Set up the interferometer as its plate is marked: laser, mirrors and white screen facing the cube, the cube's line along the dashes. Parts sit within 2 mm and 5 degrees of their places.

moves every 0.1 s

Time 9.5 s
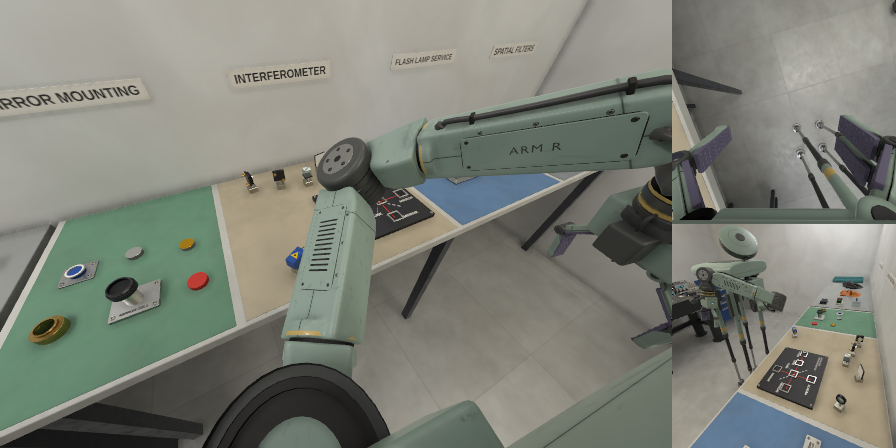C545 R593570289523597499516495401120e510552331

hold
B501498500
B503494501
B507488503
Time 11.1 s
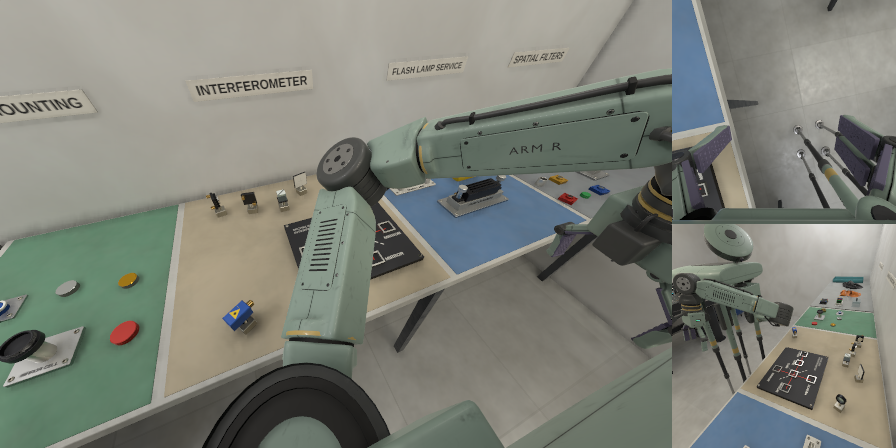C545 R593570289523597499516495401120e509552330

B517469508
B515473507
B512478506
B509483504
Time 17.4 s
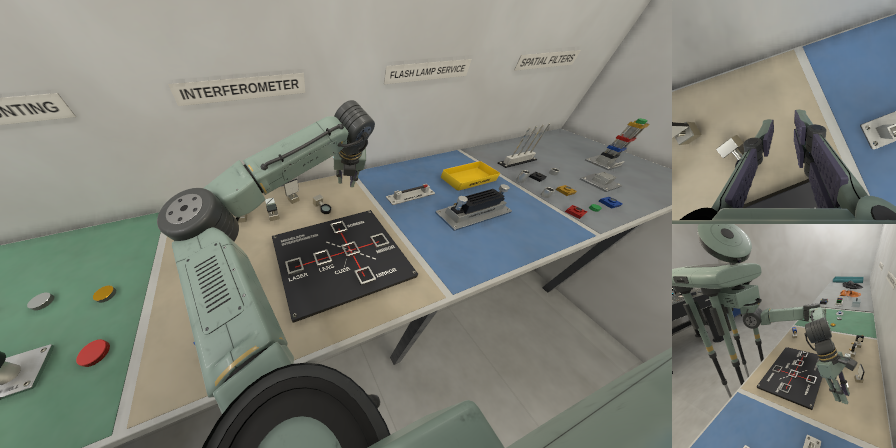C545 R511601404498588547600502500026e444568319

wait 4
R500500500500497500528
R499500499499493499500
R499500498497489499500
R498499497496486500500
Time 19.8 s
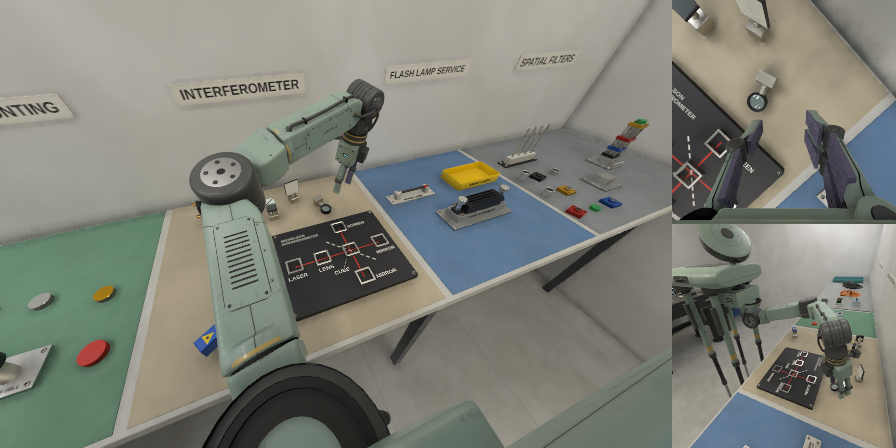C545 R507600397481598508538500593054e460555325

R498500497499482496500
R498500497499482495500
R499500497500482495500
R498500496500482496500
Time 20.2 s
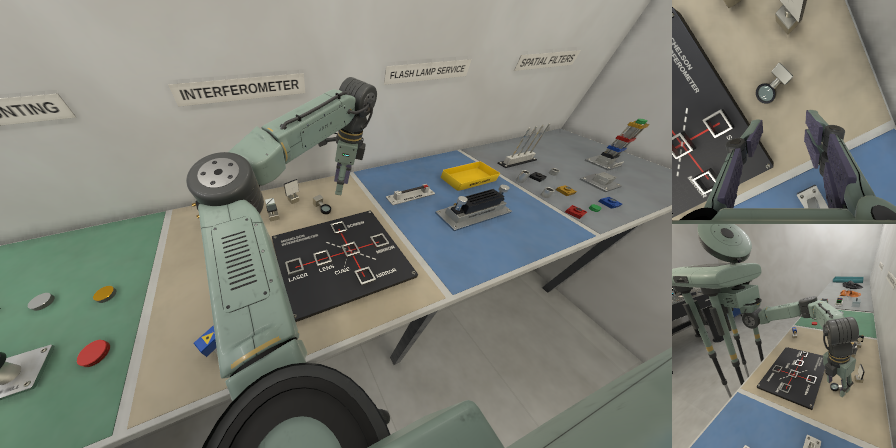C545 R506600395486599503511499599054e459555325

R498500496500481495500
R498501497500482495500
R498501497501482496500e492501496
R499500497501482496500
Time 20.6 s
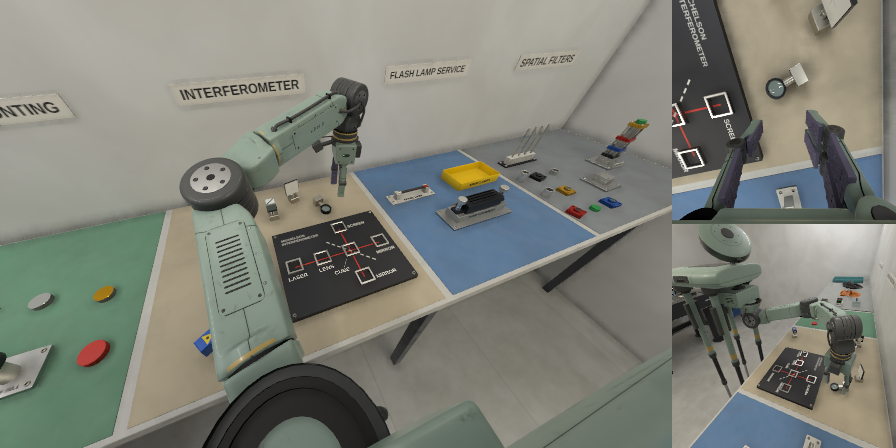C545 R505600394493600500483499598054e456557324

R499500497501482495500
R498501497502482495500e489500494
R498501497502482496500
R498500497502482496500
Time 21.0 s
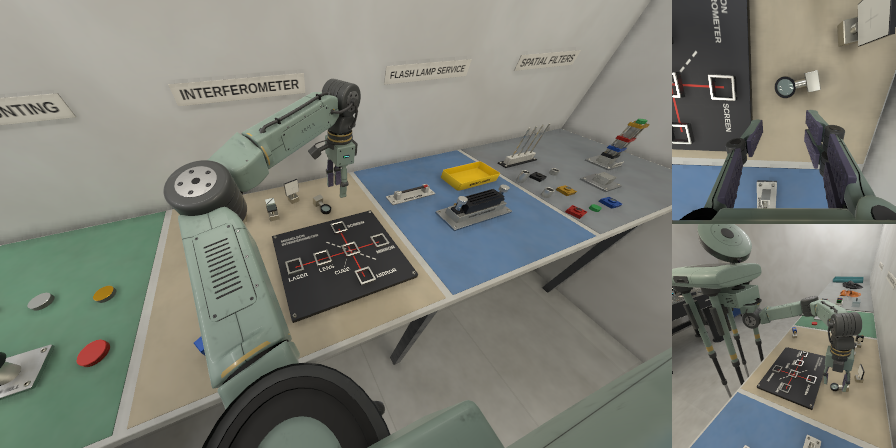C545 R505600393499600502456498590054e451557321

R498500497502482496500
R498501497503482496500
R498501497503482497500
R498501497503482497500e489498492
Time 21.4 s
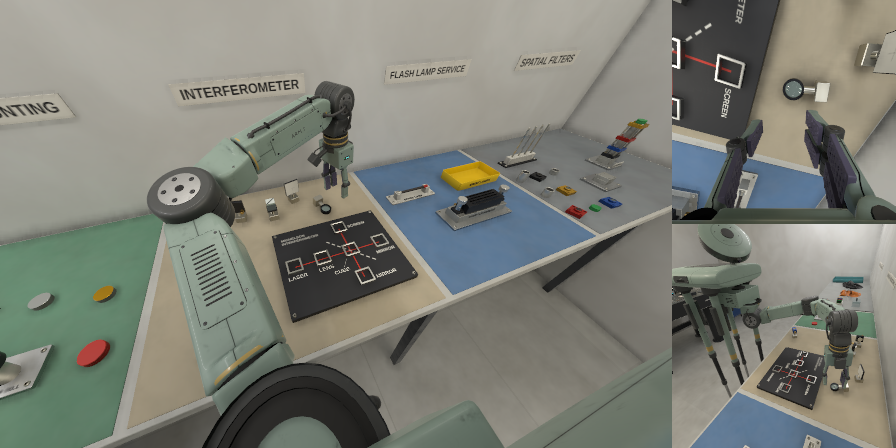C545 R504600391504600506433498575054e446558319

R498501497503482496500
R498501497503482497500
R498501497503482497500
R499501497504482497500
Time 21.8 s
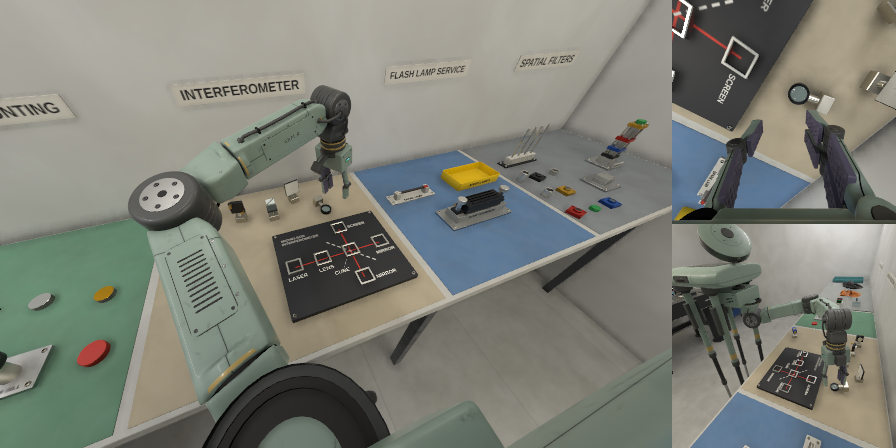C545 R503601390506599512416498554054e442558315

R497501497504481498500
R498501497504482498500
R498502497504482498500
R498502497504482499500
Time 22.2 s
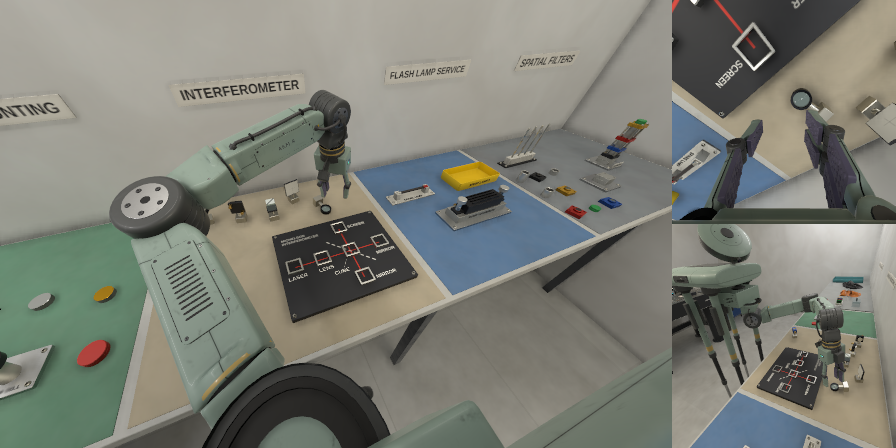C545 R502601389505598519405498532054e438558312

R497502497504482499500
R497501498504482499500
R498501498504482500500
R498502497504482500500
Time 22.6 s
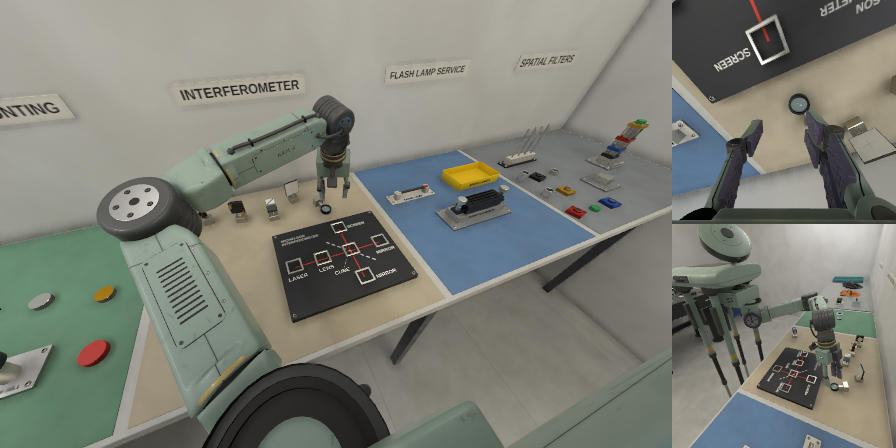C545 R501602388499596527400498501054e436557310

R497502497504482500500
R497501497504482500500
R497501497504482501500e503490499
R497502497504481501500
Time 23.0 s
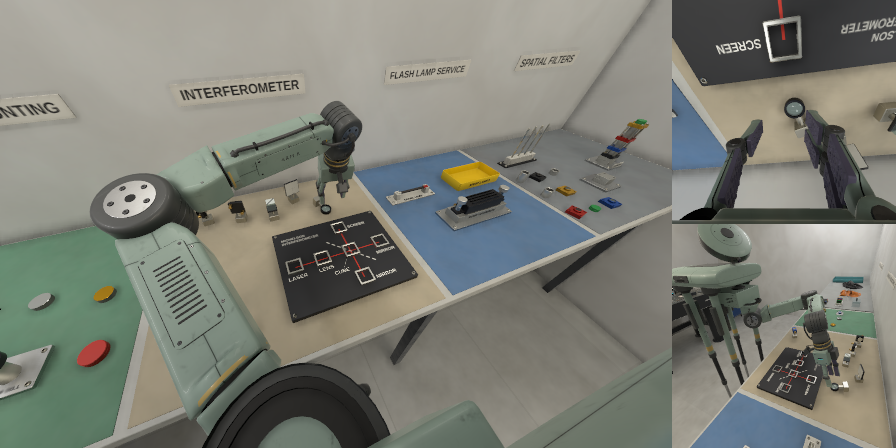C545 R500603386490594531403499474054e437554309

R498503496504481501500
R498502497503482502500
R497502497503484502500
R498502497503485502500
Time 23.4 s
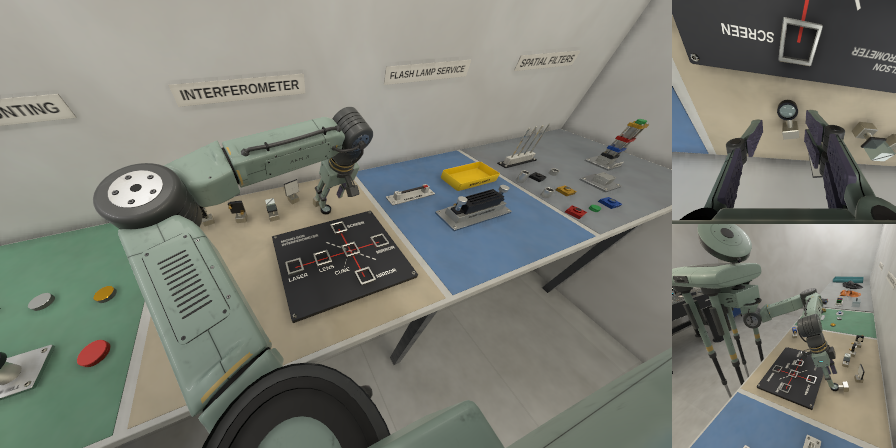C545 R499604385480592533414499449054e439552311

R498501497502488501500e506493502
R499501499501492501500
hold
hold
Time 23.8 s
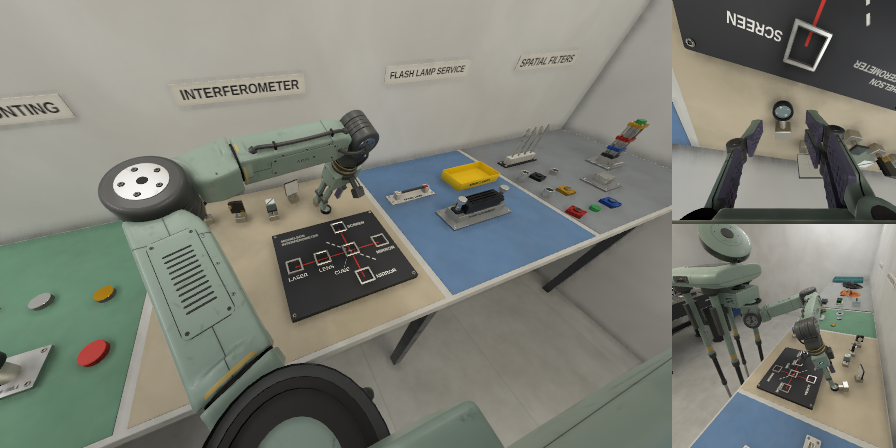C545 R498604384474591532421499438054e441550312

R500500500500500500500
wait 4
R498507503500500500496
R496514506
R494520508
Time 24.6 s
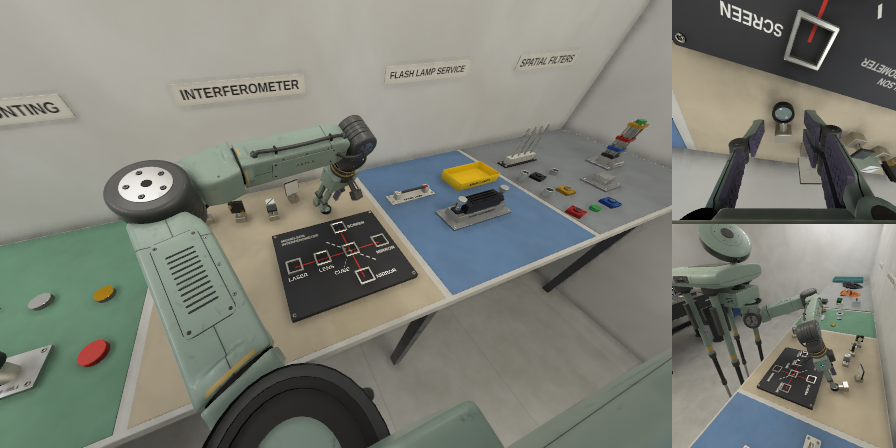C545 R497608386474591531421499438050e441551312

R493522509
R495517507
R497512504
R497508503
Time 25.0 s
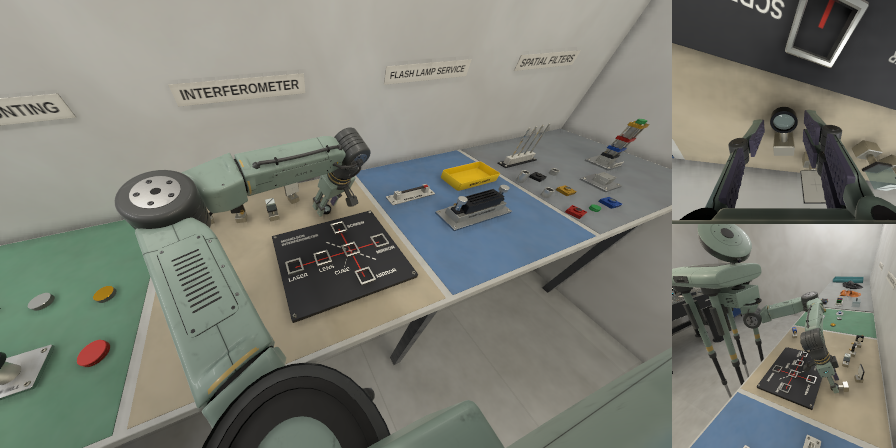C545 R495615388474591531421499438050e440556313

R497507502e499500499
hold
R500501501
hold
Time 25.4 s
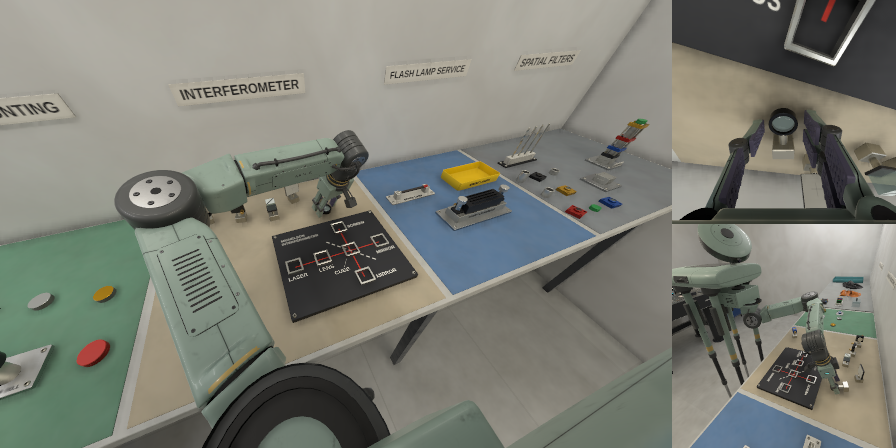C545 R495616389474591531421499438050e440556313

hold
hold
R500500499500500500460
R500500500500500500460
R500500500500500500460
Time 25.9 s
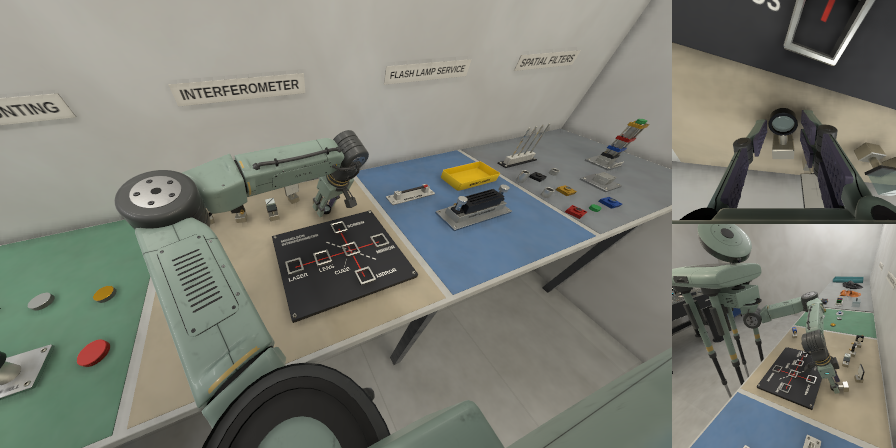C545 R494616389474591531421499438043e440556313

R501500500500500500460
R500500500500500500464
hold
R500500500
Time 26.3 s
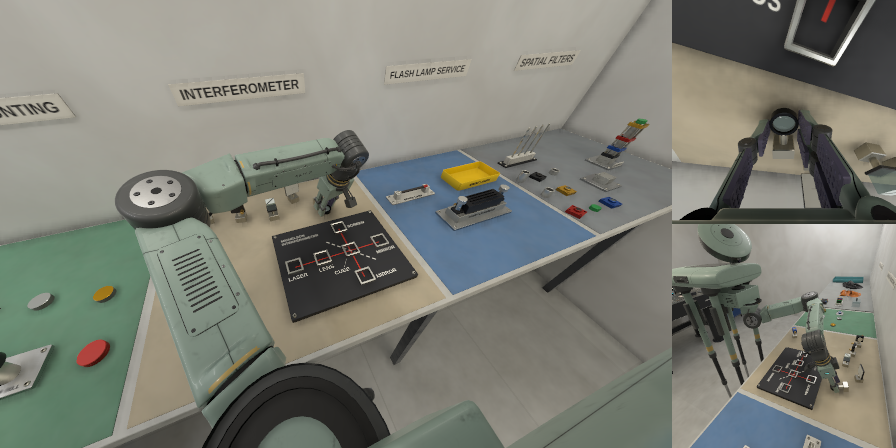C545 R495616389474591531421499438035e440556313

hold
hold
hold
R500495500
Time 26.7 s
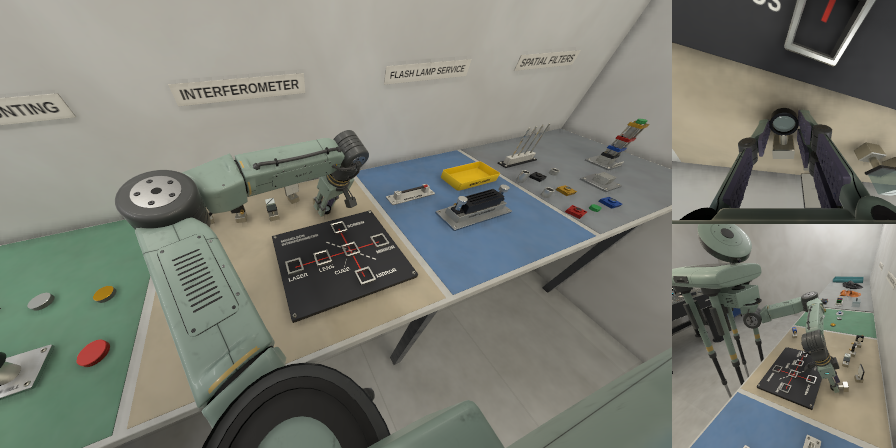C545 R495616389474591531421499438035e440556313

R500489500
R500485500
R500484500
R500485500
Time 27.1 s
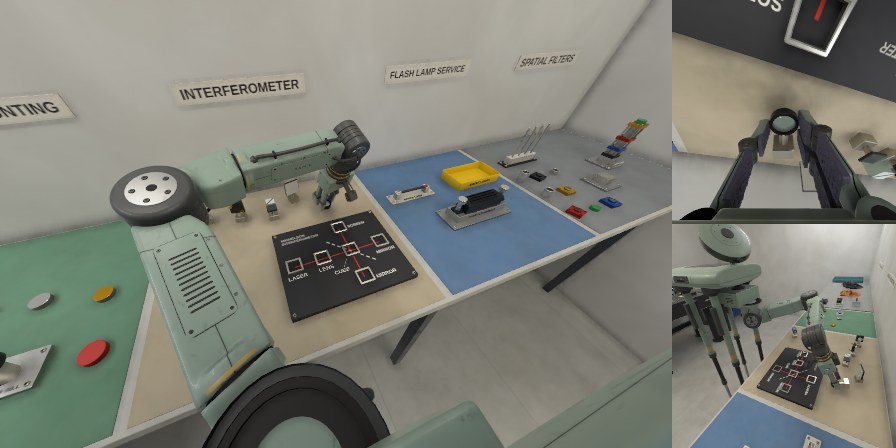C545 R495611389474591531421499438035e440554313

R500488500
R500493500
hold
hold
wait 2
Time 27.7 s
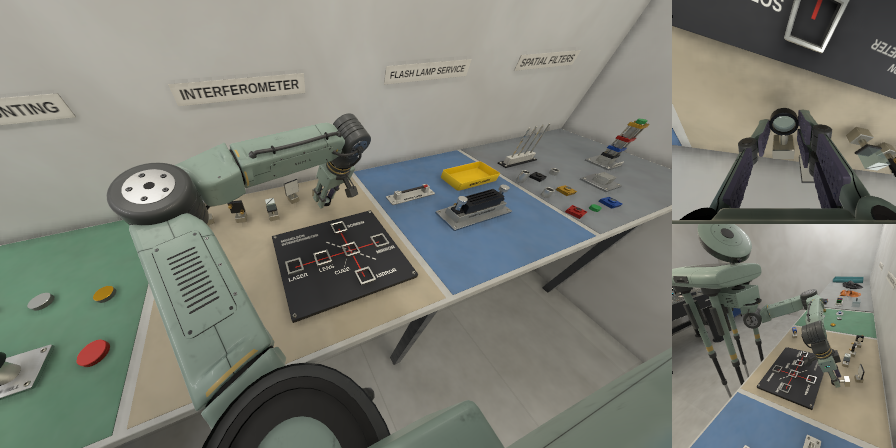C545 R495608389474591531421499438035e441553312

R500498500500503499500
R500495500499507498500
R500493500497510497500e495498495
R500492501495513497500
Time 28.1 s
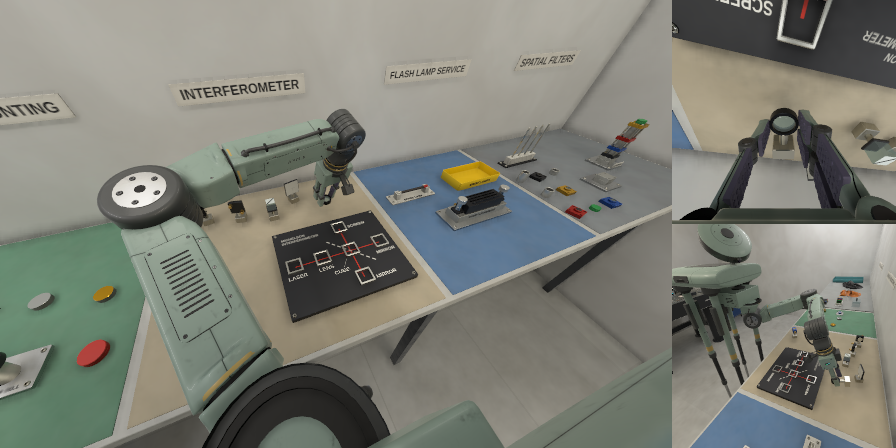C545 R495606389481593531415500448035e439553311

R500490501494516497500
R500491500493517497500
R500492500493517497500
R501494500493517498500
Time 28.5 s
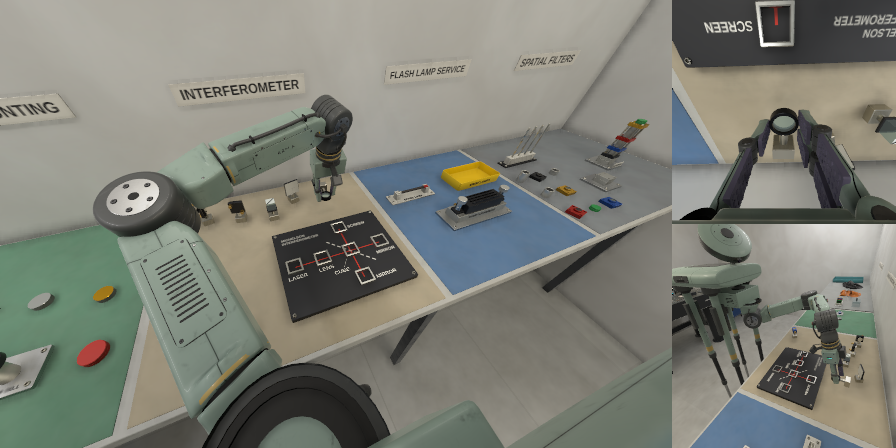C545 R495602389492597525404499471035e437555310

R501495500493517499500
R500495500493517499500e503501503
R500496500493517499500e504501504
R500496500493518500500e505501505
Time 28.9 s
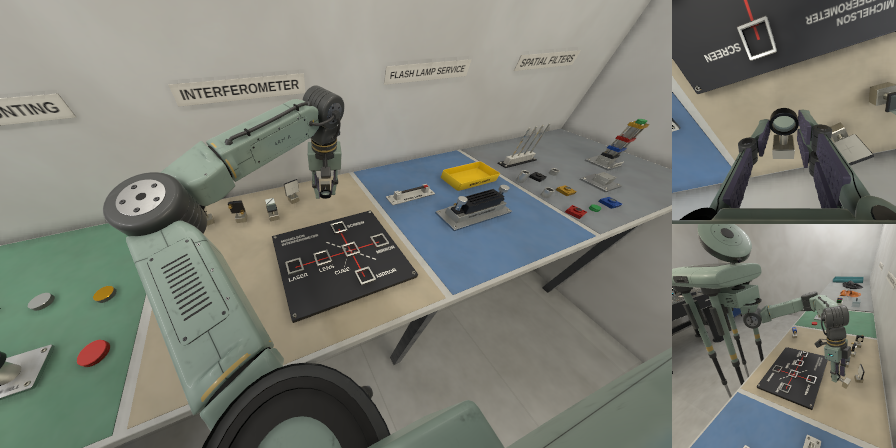C545 R495600389499599515400499497035e438556312

R500497500493517500500e507502507
R500497500493517501500
R500497499493517501500
R500498500493517502500
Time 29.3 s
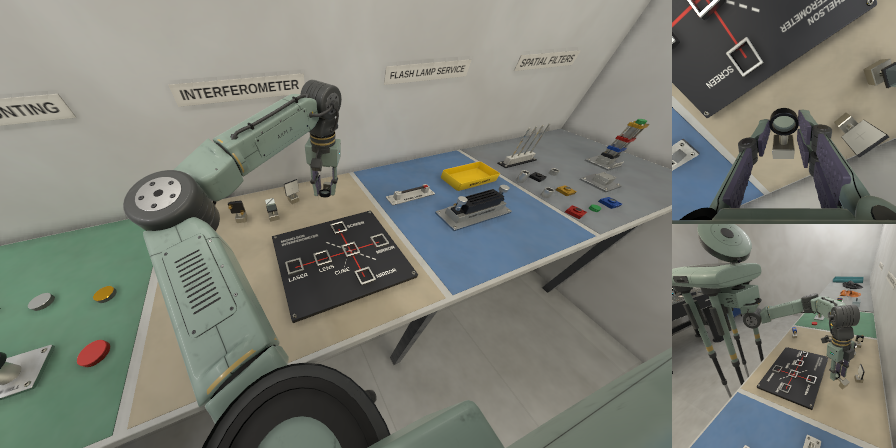C545 R495599389500600504403499523035e442557315

R500498500493517502500
R500499500493517503500
R499499500494517503500e513496508
R499498500494517503500e513489505
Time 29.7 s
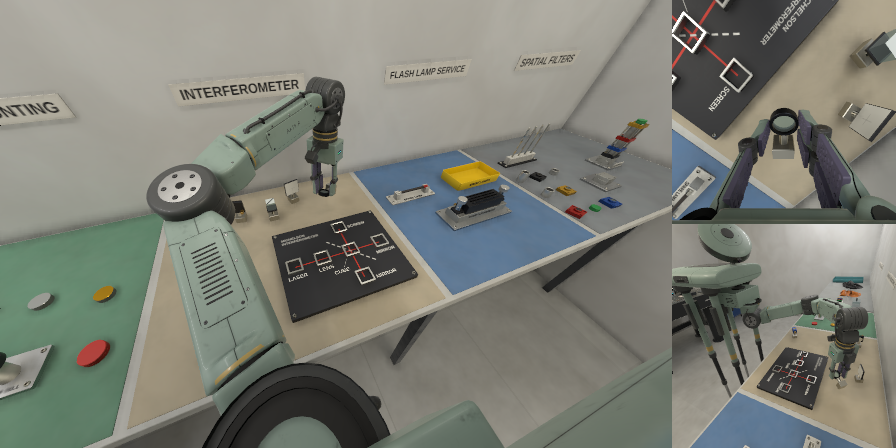C545 R495599389496600494412499547035e447557319

R499498500494517504500e515485505
R500498500494517505500
R499499500495518505500
R499499500495517505500
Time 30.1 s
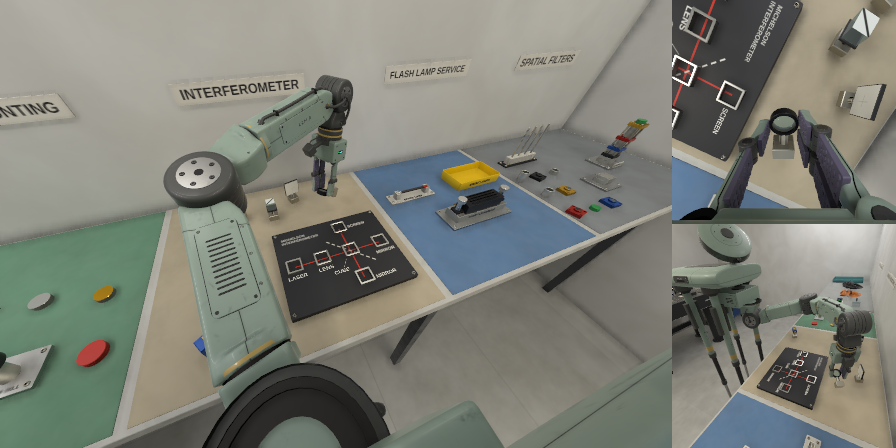C545 R494598389487598488427499569035e453553321

R499499500495517505500e513496506
R500499500495517506500
R500499500496517506500
R499499501496517506500
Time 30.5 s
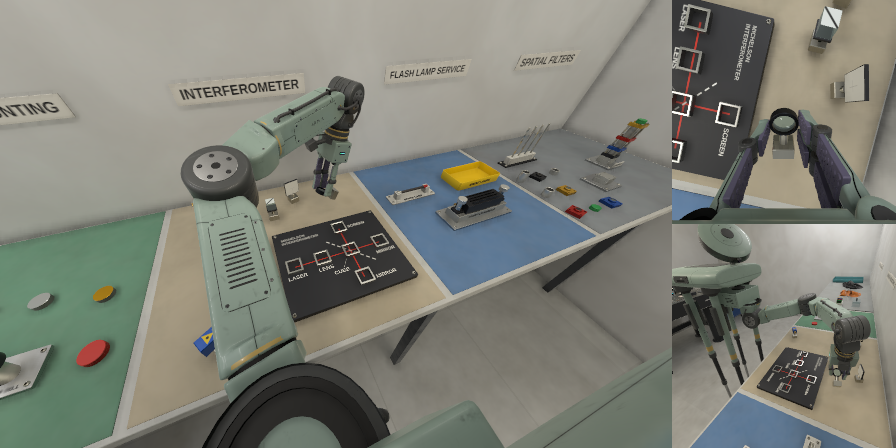C545 R494598389475596486447499585035e459552324

R499500501497517506500
R499500501497517507500e507494501
R499499500497517507500
R499499500498518507500
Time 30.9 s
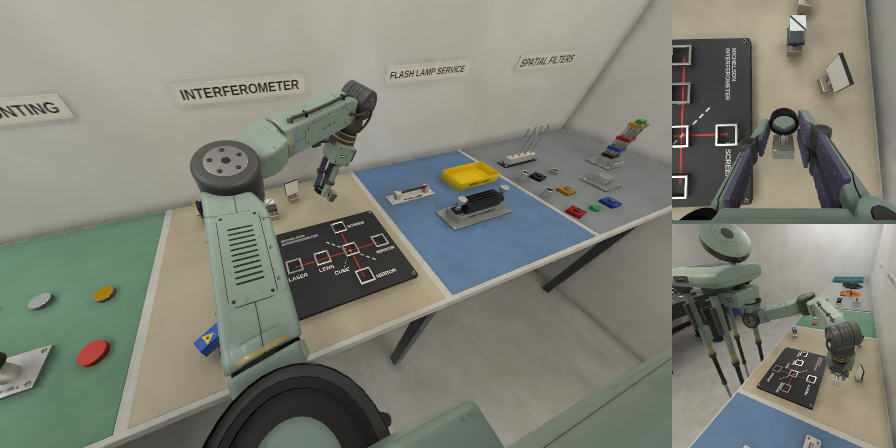C545 R494598390462592490471499596035e462550325

R499500501498518507500
R499500501499517507500
R500499501499517507500
R499499501500517507500e498492496
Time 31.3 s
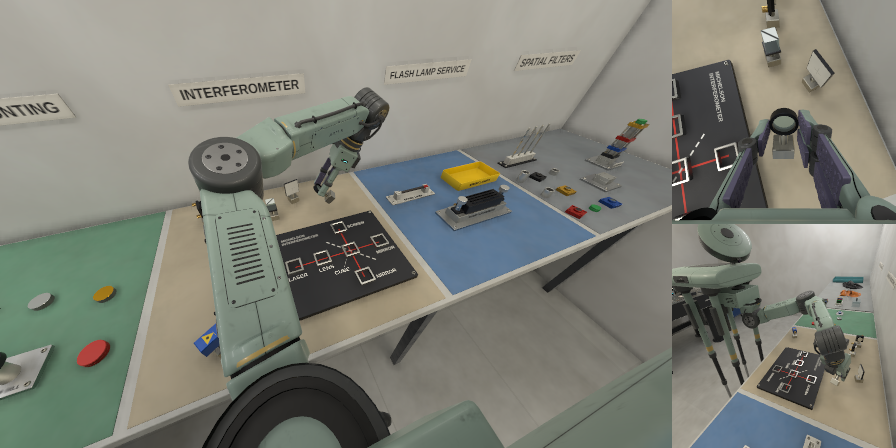C545 R493598390451587500498499600035e462549324

R499500501500517507500
R499500501500517508500
R500500501501517507500
R500500501502517507500e494491493
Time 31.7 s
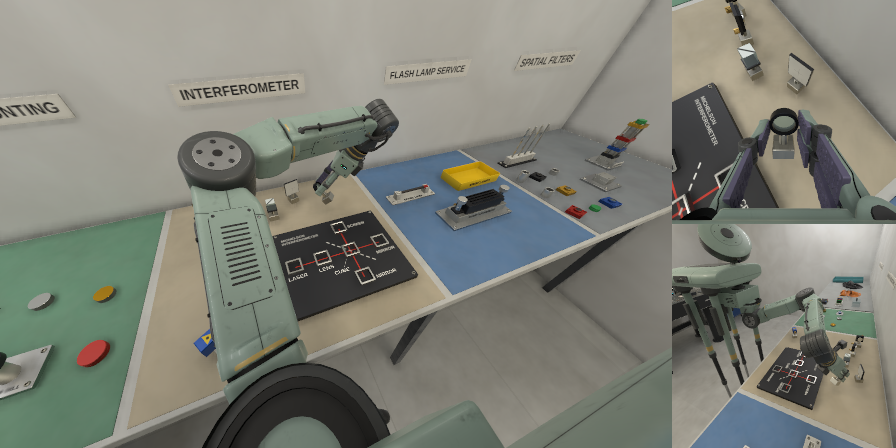C545 R493598390443582513520499598035e460546322

R499500501502517507500
R500500502502517507500e490499494
R500500502503517506500
R500501501503517506500
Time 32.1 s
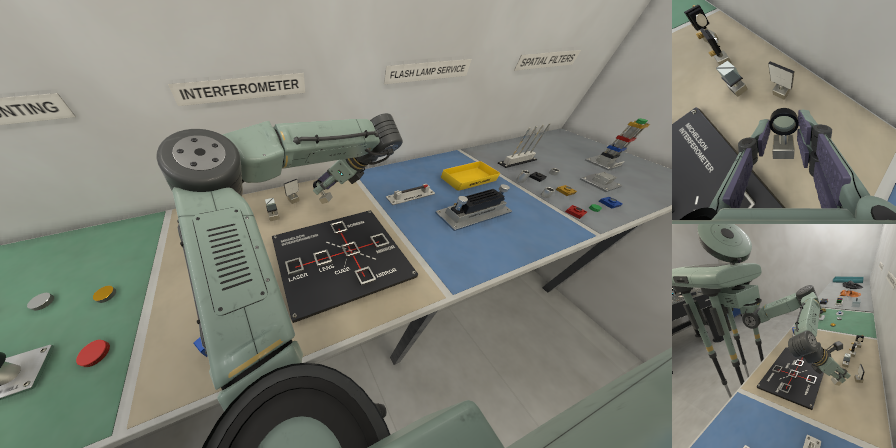C545 R493598391441574533548499588035e456544319

R500500501504517506500
R500500501504517506500
R500501502504517506500e484500490
R500501502505517505500e479510491
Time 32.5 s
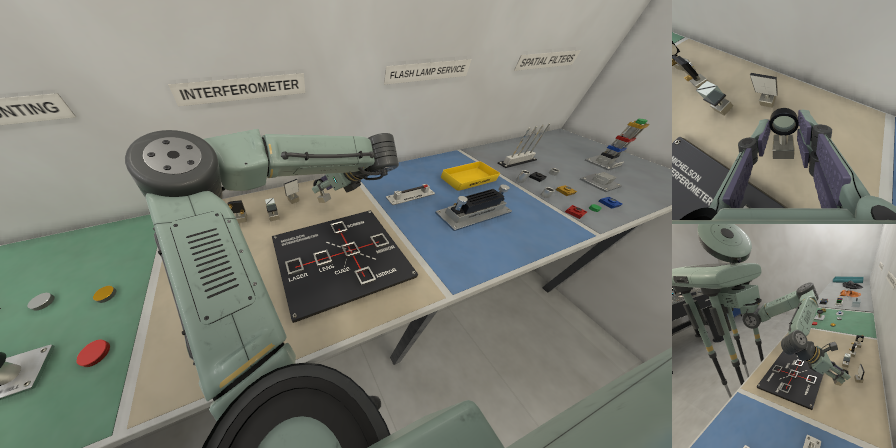C545 R493599392446566552569499572035e450543315

R500501501505517505500e477514491
R500501501506517505500
R501501501506518504500e476515487
R501501501506517504500e474519486
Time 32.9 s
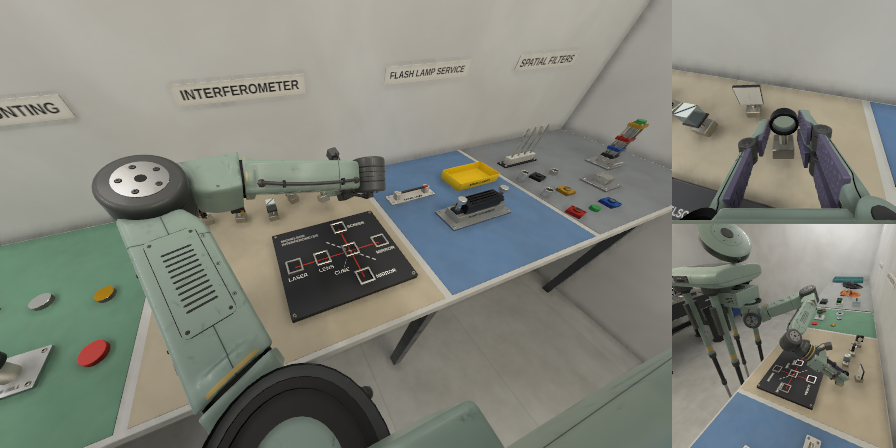C545 R493600392456558569584499554035e440548310

R500501502507517503500
R501501502507517503500
R501502501507517503500
R501503501507517502500
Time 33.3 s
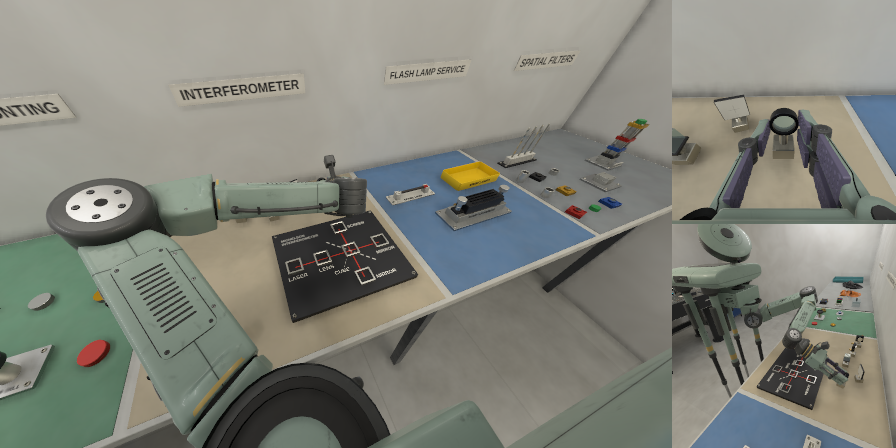C545 R493600393473548583595499531035e431552303

R500503501507518502500
R500504500507518502500
R501506500508517501500
R501507501508517500500
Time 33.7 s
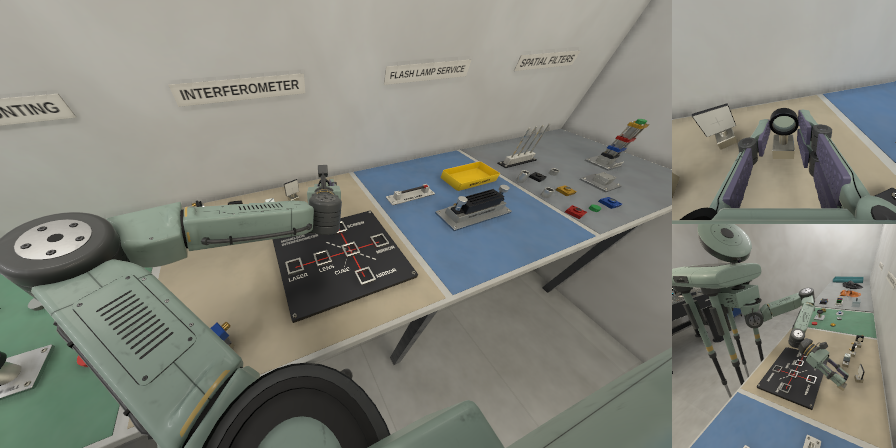C545 R494603393498537593600499503035e421558292

R501509501507516499500
R501509500506515499500
R501508500505511500500
R500506500503507500500
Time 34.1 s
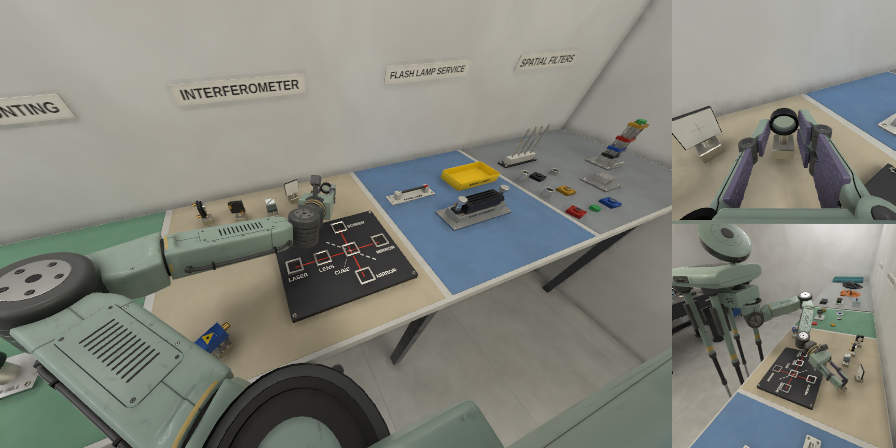C545 R494606393516529594599500483035e415566283

hold
R499500500500501500500
hold
hold
hold
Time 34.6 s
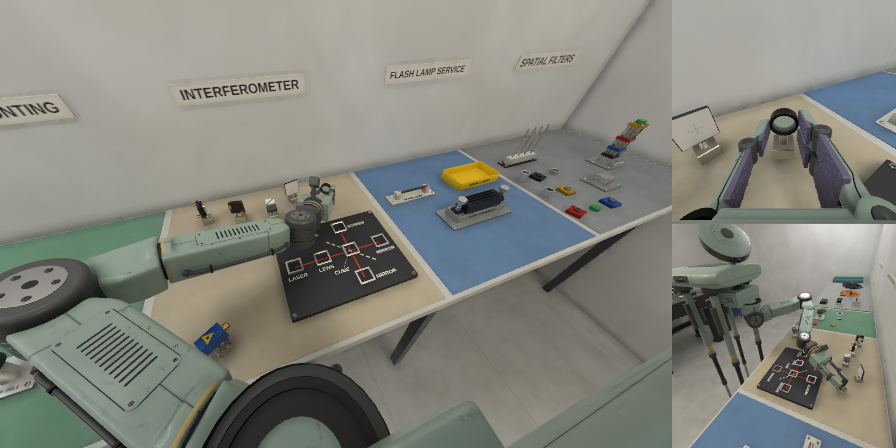C545 R494607393518529594598499481035e414568282

R500502500
R500504500
R500505500
R500505499
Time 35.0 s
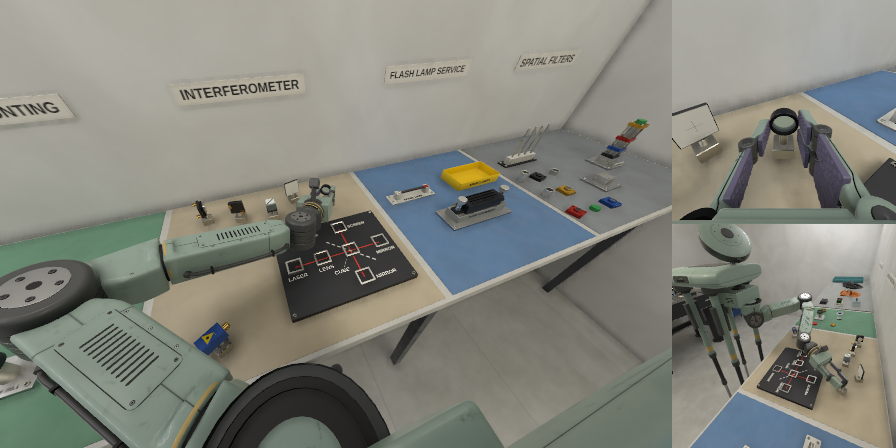C545 R494608393518529594598500481035e414569282

R501504499
R500504500
hold
R500501500
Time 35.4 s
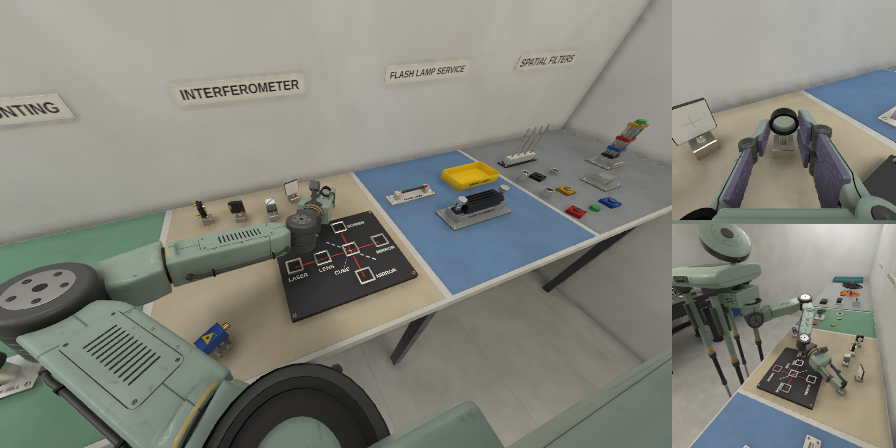C545 R494610393518529594598499481035e414571282

R500501500500500500500
hold
R500501500500500500521
hold
